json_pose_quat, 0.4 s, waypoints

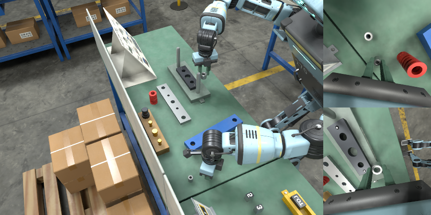R 537 -187 945, 0 0 -100, -100 0 0, 29. L 671 316 882, 1 0 -100, -56 -83 -1, 18. Base. Camera 878 765 1811, -8 -67 -74, -98 19 -7
{"right": {"position": [0.537, -0.187, 0.945], "rotation": [0.001, -0.706, 0.708, -0.001], "gripper": 0.029}, "left": {"position": [0.671, 0.316, 0.882], "rotation": [0.003, -0.957, 0.290, -0.002], "gripper": 0.018}, "base": [0.000, 0.000, 0.000]}

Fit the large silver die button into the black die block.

{"right": {"position": [0.596, -0.236, 0.940], "rotation": [-0.002, -0.709, 0.705, -0.004], "gripper": 0.000}, "left": {"gripper": 0.000}}
